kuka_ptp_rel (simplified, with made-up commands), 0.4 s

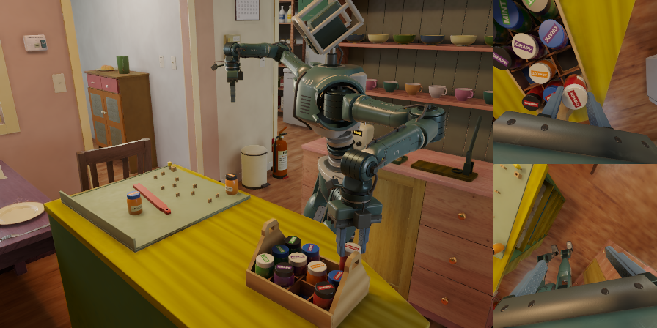R joints 138 62 -123 109 -67 94 -138, 399 -310 302, 0 0 -100, 0 -100 0, 110. L joints 89 125 -97 89 90 -83 -114, 114 685 123, 0 0 -100, -98 -21 0, 42. Torso joints 474. Base. Camera 366 1465 624, -1 -94 -34, -100 2 -1

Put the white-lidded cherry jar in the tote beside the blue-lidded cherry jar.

L: PTP_REL {A1 2.41, A2 -0.57, A3 -6.56, A4 -0.84, A5 -1.49, A6 4.94, A7 0.03}
L: GRIP(32.7)
